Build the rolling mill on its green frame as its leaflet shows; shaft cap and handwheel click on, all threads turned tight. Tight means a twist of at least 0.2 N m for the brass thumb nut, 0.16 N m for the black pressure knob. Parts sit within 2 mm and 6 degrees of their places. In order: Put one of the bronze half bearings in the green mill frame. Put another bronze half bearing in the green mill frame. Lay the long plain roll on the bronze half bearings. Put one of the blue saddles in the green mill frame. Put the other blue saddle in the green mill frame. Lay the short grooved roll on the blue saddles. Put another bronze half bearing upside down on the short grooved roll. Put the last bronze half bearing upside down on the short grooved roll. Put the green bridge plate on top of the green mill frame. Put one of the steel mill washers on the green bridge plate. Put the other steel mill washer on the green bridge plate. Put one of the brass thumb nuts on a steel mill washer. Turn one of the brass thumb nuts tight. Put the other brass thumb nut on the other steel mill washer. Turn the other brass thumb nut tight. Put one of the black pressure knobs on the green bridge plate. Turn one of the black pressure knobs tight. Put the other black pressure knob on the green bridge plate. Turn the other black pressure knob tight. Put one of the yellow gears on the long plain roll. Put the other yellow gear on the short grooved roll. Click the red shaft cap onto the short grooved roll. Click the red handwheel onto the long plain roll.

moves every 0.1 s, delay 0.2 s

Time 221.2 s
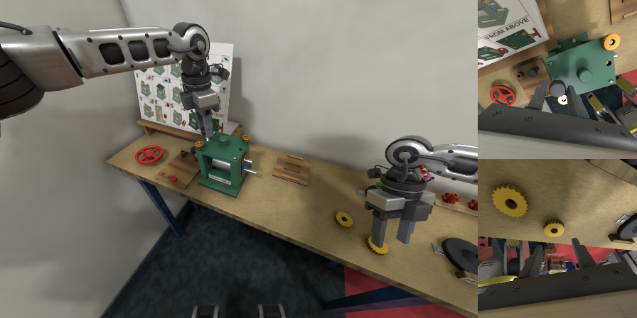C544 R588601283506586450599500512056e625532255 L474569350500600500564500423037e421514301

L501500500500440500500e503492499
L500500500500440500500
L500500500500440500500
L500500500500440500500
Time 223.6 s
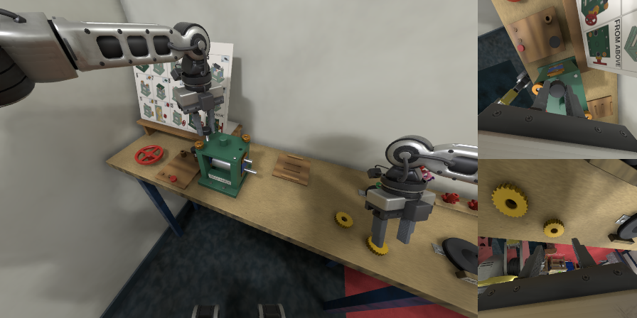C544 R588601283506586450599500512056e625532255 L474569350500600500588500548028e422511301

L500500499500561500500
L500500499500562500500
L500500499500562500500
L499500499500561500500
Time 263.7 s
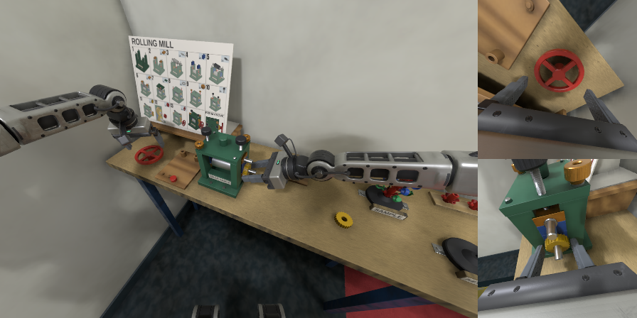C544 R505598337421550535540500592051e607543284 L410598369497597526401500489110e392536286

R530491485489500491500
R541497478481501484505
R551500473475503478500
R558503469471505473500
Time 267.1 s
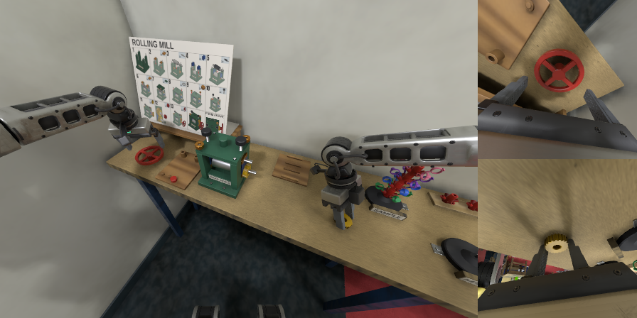C544 R575611300530587460580500560039e608528284 L410599369497597526401500489110e392536286

R497475501504497509490
R493465504509494518500
R487462508514491525500
R474471515517490528500
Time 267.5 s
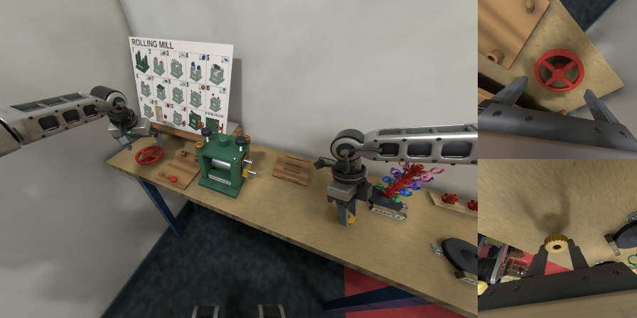C544 R574605301522591465578505562039e612526280 L410599369497597526401500489110e392536286

R459483522519489529500
R447491528522488529500
R441494532525487529500
R439494534528488528500e499506503
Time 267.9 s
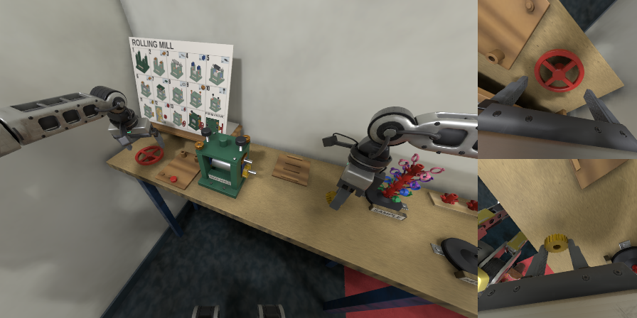C544 R560594308486599491562516577039e621525266 L410599369497597526401500489110e392536286

R438494534530489527500
R440493533531490525500
R444493531531492523500
R452492526528494519500
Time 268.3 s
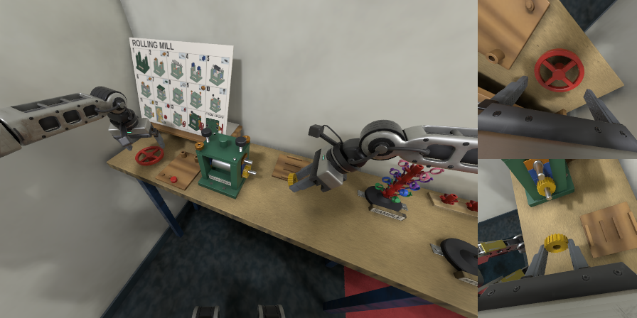C544 R535592322448582523543502590039e620528267 L410599369497597526401500489110e392536286

R461493519522496515500
R474496512515497510500
R485499507509499506500
R492499503505500503500
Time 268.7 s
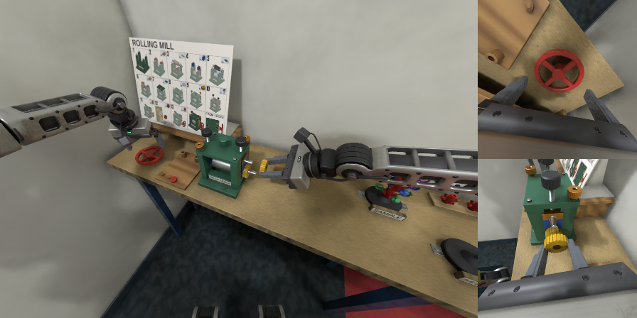C544 R517588332428554544538478590039e616537273 L410600369497597526401500489110e392536286

hold
R499500500
hold
hold
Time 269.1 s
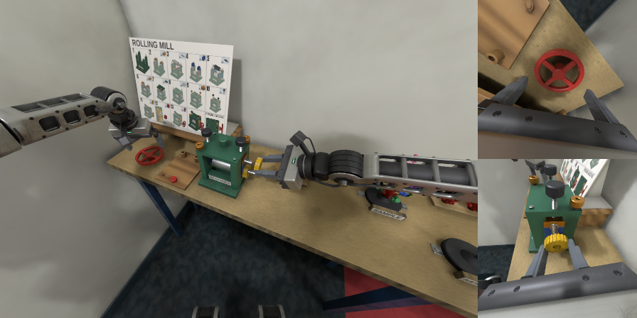C544 R514588334426548547539474588039e615543274 L410599369497597526401500489110e392536286

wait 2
R495500502
R490501504
R490501504
R493500503
Re497498505
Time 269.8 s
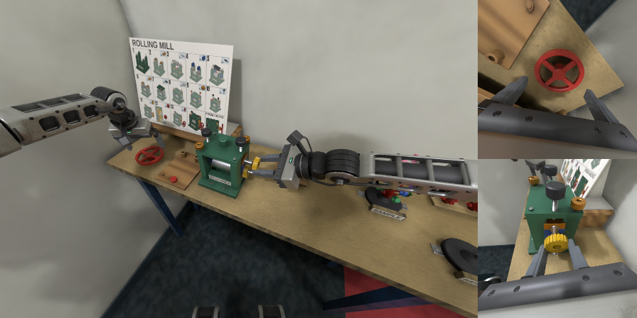C544 R512588335426548547539474588039e614544276 L410599369497597526401500489110e392536286

hold
R499500500
hold
R499500500
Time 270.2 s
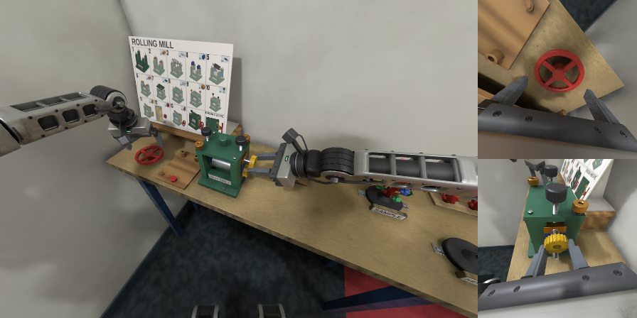C544 R510587335426548547539474588039e613543278 L410599369497597526401500489110e392536286

R495500502
R490500504
R489500505
R492500503
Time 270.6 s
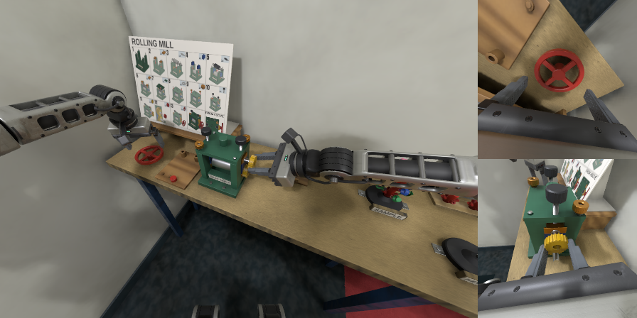C544 R509588336426548547539474588039e612544278 L410598369497597526401500489110e392536286

R496500502
R499500501500500500512
hold
hold
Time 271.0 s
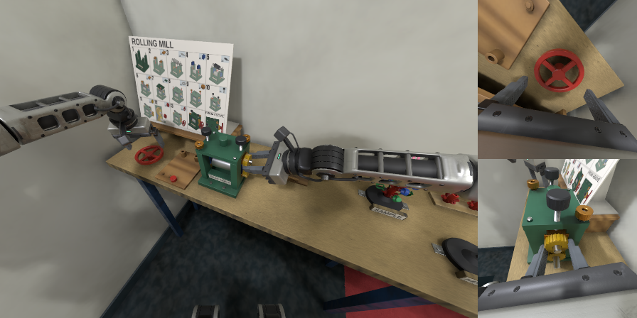C544 R505588337426548547539474588039e609545281 L410599369497597526401500489110e392536286

hold
R501499499
R506492496
R511482493
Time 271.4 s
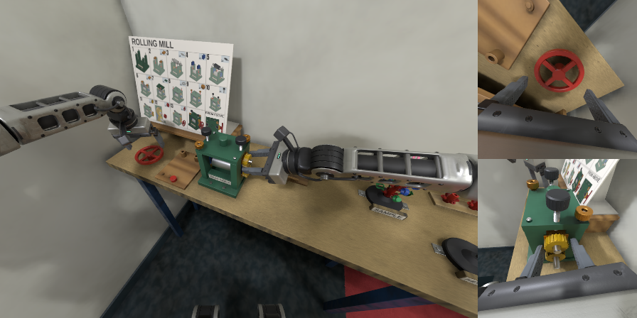C544 R505588337426548547539474588051e609545281 L410599369497597526401500489110e392536286

R510468494
R504457497500500500483
R496452499499500500500e500469503
R488454500498501499500e494471509 Le500498500
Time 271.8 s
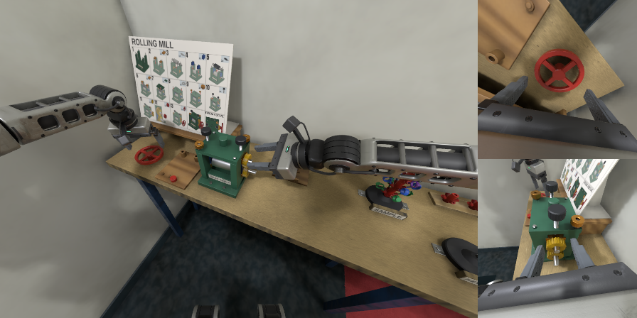C544 R509578335426548547539474588050e613540278 L410598369497597526401500489110e392536286

R474466501496502499500e483482521
R461480502494504499500e470490532
R450493504492506498500
R443501504491507498500
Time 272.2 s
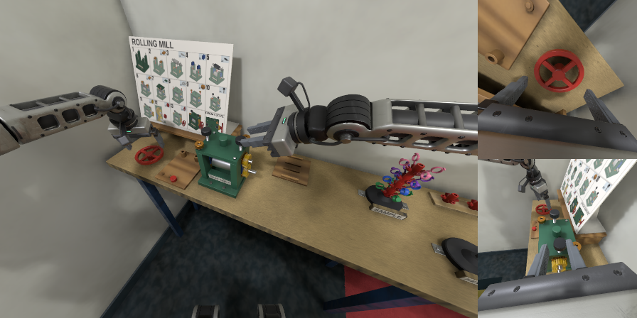C544 R501561335427551546540478589034e610529282 L410599369497597526401499489110e392535286

R439505503491507498500e440499538
R439505503491507498500e434498532
R440505503491508497500e432497525
R440506503491508498500e433496517
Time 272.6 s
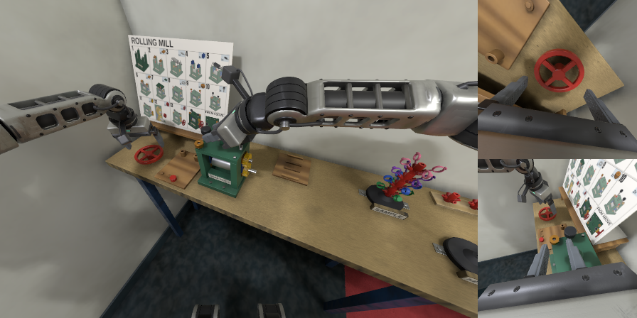C544 R477560337434559546548488587034e588527299 L410598369497597526401499489110e392535286

R442512503492508498500
R446519503493507498500
R458531502494506499500
R472545502496504499500
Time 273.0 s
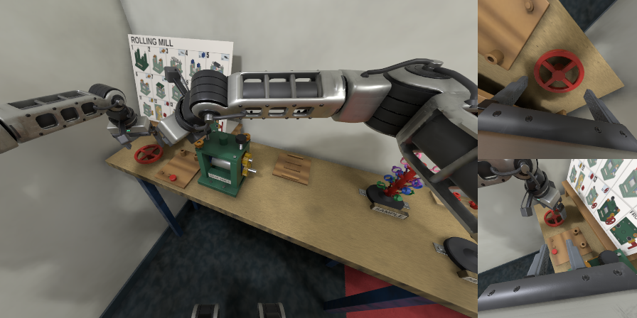C544 R452564338441568545558497581034e559525307 L410598369497597526401500489110e392535286

R486553502
R495555502500501500500
R500548501e497526496
R501537500e498519496
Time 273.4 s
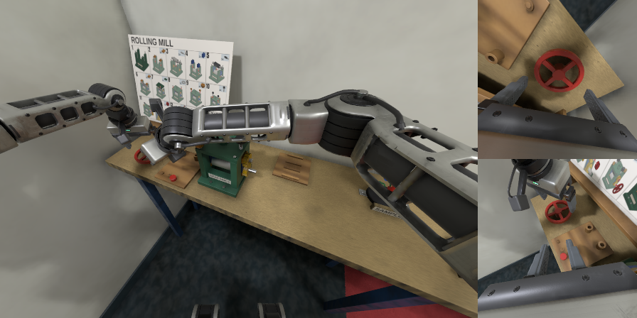C544 R441583339445571544562500578034e543535307 L410597369497597526401500489110e392535286

R501525500e499513497
R500516500e500509498
R500507500
R500502500
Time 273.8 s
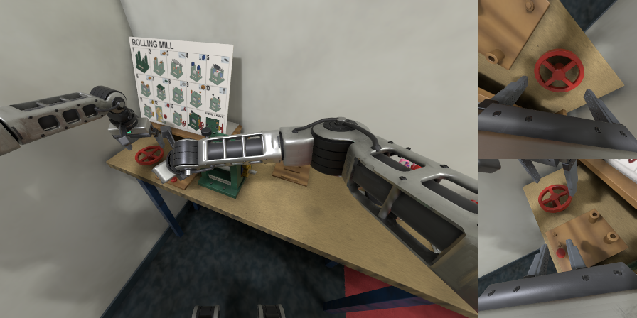C544 R441598339445571544562500578034e542545305 L410599369497597526401500489110e392535286

hold
hold
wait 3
R500511500
R500522500
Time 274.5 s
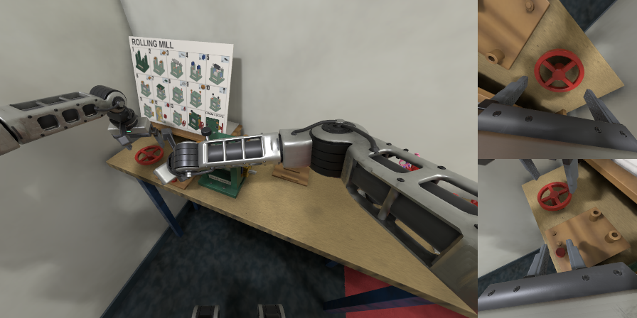C544 R441599339445571544562500578034e541546305 L410599369497597526401500489110e392535286

R500523500
R500515500
R501508500
R501503500500500500476
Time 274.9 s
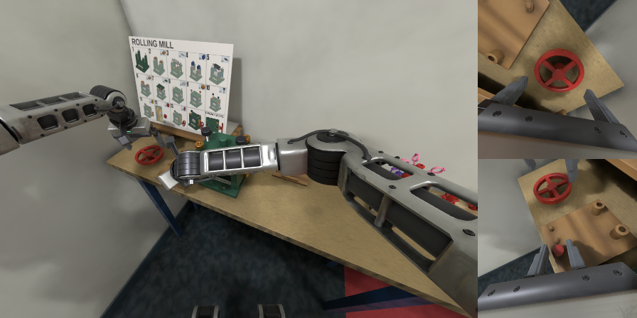C544 R441607339445571544562500578034e541550304 L410599369497597526401500489110e392535286

hold
R500500500
hold
R500498500
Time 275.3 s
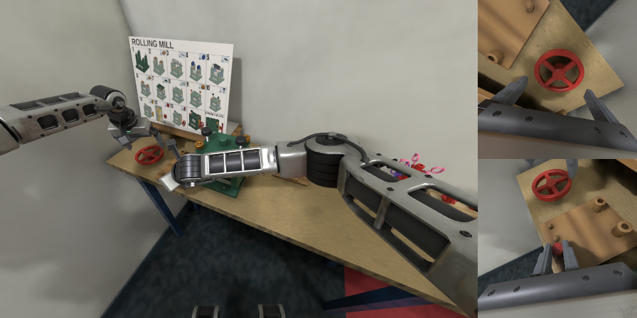C544 R441608339445571544562500578021e541552303 L410599369497597526401500489110e392535286

R499488500
R499475500
R500458500e504473507
R501446500499500500500e506467507
R505439500497502502500e509464507
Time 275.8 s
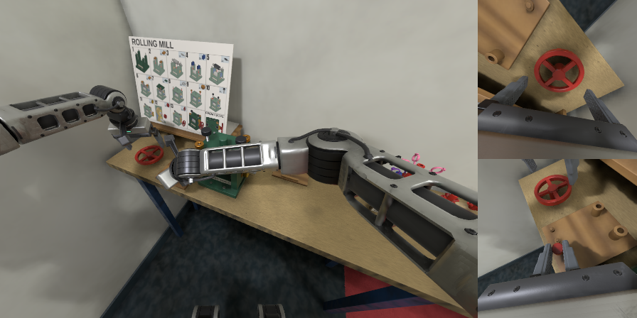C544 R441603339445571544562500578021e541549304 L410599369497597526401500489110e392535286

R511440499494506505500
R524446498487512510500
R537452498480518514500
R548463498473523518500
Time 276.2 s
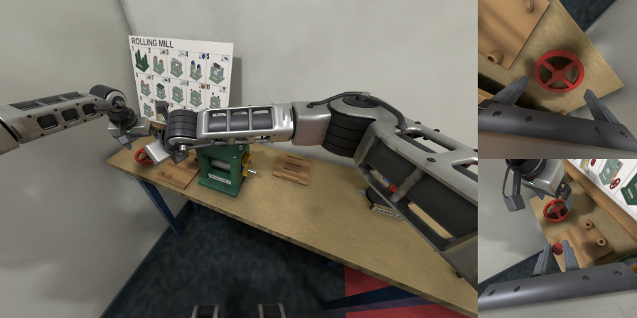C544 R443578339444571543565505576021e546534307 L410598369497597526401500489110e392535286

R553472497469526520500
R556477497466527520500
R557477497465527519500e553505486
R557478497464528517500
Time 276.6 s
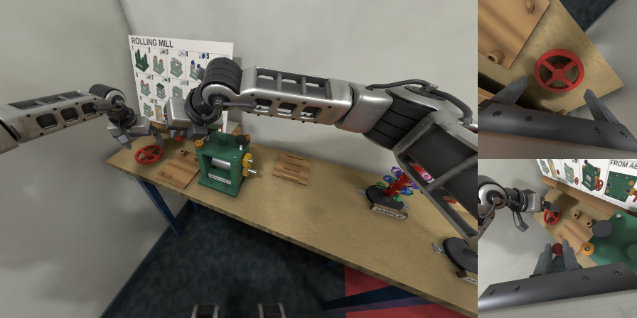C544 R462561337439570536578545543021e566533307 L410598369497597526401500489110e392535286

R557478497464528516500
R557479497463527515500
R556480497463527514500
R551487497462527513500
